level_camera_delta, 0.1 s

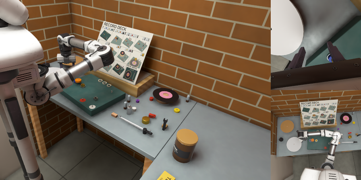R -404 620 1186, 0 100 1, 97 0 26, 62. Base. Camera 719, 4 52 85, 100 -8 0

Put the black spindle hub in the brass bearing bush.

R488493510500505500500
